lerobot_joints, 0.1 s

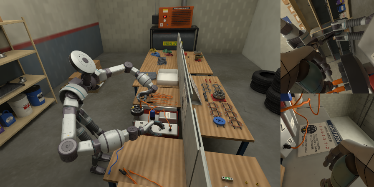R joints 86 65 -73 106 -22 -7 52, 843 -255 236, 87 5 -48, 22 84 49, 35, tips 21 30 153, 34 85 154, 9 85 154. L joints 115 58 -120 86 -4 98 -16, 584 238 185, -2 -98 -17, 98 1 -18, 16, tips 22 -40 153, 34 -76 154, 9 -76 154. Torso joints 458. Base. Camera 875 -1160 1148, -18 84 -52, 98 18 -4
{"right_j1.pos": 86.4, "right_j2.pos": 65.1, "right_j3.pos": -73.4, "right_j4.pos": 106.3, "right_j5.pos": -21.9, "right_j6.pos": -6.9, "right_j7.pos": 51.7, "right_grip.pos": 29, "right_thumb_x.pos": 21.3, "right_thumb_y.pos": 30.2, "right_thumb_z.pos": 152.8, "right_index_x.pos": 34.1, "right_index_y.pos": 85.1, "right_index_z.pos": 154.3, "right_middle_x.pos": 8.9, "right_middle_y.pos": 85.4, "right_middle_z.pos": 154.4, "left_j1.pos": 115.1, "left_j2.pos": 57.6, "left_j3.pos": -119.6, "left_j4.pos": 85.8, "left_j5.pos": -4.4, "left_j6.pos": 97.8, "left_j7.pos": -16.1, "left_grip.pos": 13, "left_thumb_x.pos": 21.5, "left_thumb_y.pos": -40.4, "left_thumb_z.pos": 153.1, "left_index_x.pos": 33.7, "left_index_y.pos": -76.3, "left_index_z.pos": 154.5, "left_middle_x.pos": 8.9, "left_middle_y.pos": -76.3, "left_middle_z.pos": 154.2, "t1.pos": 458.3, "forward.pos": 0.0, "left.pos": 0.0, "turn_left.pos": 0.0}

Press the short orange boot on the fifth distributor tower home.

{"right_j1.pos": 86.3, "right_j2.pos": 65.1, "right_j3.pos": -73.4, "right_j4.pos": 106.3, "right_j5.pos": -21.9, "right_j6.pos": -7.0, "right_j7.pos": 51.6, "right_grip.pos": 29, "right_thumb_x.pos": 21.5, "right_thumb_y.pos": 30.0, "right_thumb_z.pos": 152.9, "right_index_x.pos": 34.1, "right_index_y.pos": 85.5, "right_index_z.pos": 154.4, "right_middle_x.pos": 8.8, "right_middle_y.pos": 85.6, "right_middle_z.pos": 154.4, "left_j1.pos": 117.2, "left_j2.pos": 61.0, "left_j3.pos": -119.0, "left_j4.pos": 88.8, "left_j5.pos": -4.1, "left_j6.pos": 95.6, "left_j7.pos": -14.1, "left_grip.pos": 19, "left_thumb_x.pos": 21.5, "left_thumb_y.pos": -35.4, "left_thumb_z.pos": 153.0, "left_index_x.pos": 33.8, "left_index_y.pos": -79.9, "left_index_z.pos": 154.5, "left_middle_x.pos": 8.8, "left_middle_y.pos": -80.1, "left_middle_z.pos": 154.3, "t1.pos": 458.7, "forward.pos": -0.1, "left.pos": 0.0, "turn_left.pos": 0.0}
